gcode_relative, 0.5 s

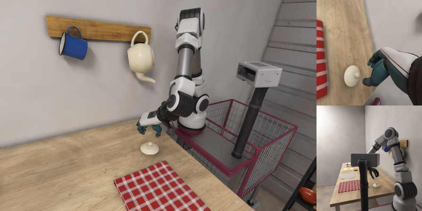R 640 0 107, -35 -29 -89, 64 -77 0, 46, tips 15 16 124, 21 77 125, 4 77 125, -13 78 122. Camera 991 500 514, -55 -73 -41, -82 56 11

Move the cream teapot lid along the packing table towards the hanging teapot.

G91 G1 X6.9 Y9.8 Z40.0 A0.0 B0.0 C0.0 S57.6
M100 (thumb) -0.1 -3.4 0.0
M100 (index) 0.0 3.6 0.0
M100 (middle) -0.5 3.0 0.0
M100 (ring) 0.0 3.0 0.0
